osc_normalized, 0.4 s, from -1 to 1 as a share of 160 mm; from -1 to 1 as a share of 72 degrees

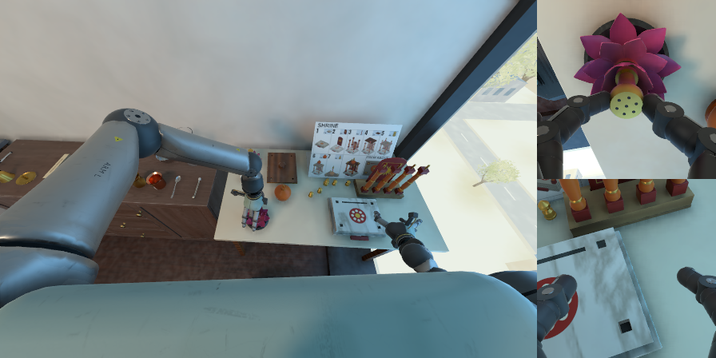R 402 -530 114, 77 -28 -57, -34 -94 1, 83, tips 0 -51 145, 23 102 129, 0 50 147, -23 102 129. L 457 39 108, 0 0 -100, 93 -38 0, 22, tips 0 21 144, 23 -81 144, 0 -19 146, -23 -81 144. Base. Camera 124 -5 839, 56 -2 -83, -3 -100 0

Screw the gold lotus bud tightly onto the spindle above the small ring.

[0.000, 0.000, 0.000, 0.000, 0.000, 0.000, -0.33, 0.000, 0.000, 0.000, 0.000, 0.000, 0.000, 0.000, 0.000, 0.000, 0.000, 0.000, 0.000, -0.001, 0.002, -0.004, 0.006, 0.001, -0.641, 0.89, 0.000, 0.000, 0.000, 0.000, 0.021, 0.006, 0.000, 0.000, 0.000, 0.000, 0.009, 0.002, 0.000, 0.000, 0.000]
